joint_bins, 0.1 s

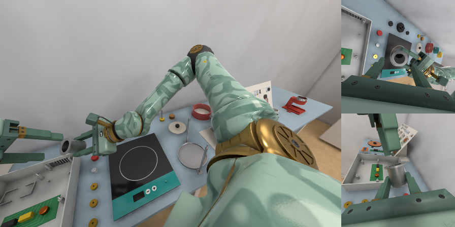R joints -55 130 43 130 -6 -37 98, 519 -106 197, 69 63 -35, 72 -55 43, 40. L joints 98 20 -76 85 130 -80 61, 524 -51 251, -3 -64 -76, -41 -69 60, 72. Torso joints 289. Base. Head -56 37. Camera 135 -72 518, 44 -66 -61, -83 -56 0

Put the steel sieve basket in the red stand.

128 128 128 128 128 128 128 79 126 124 127 126 124 131 128 167 128 128 128 128 128 128
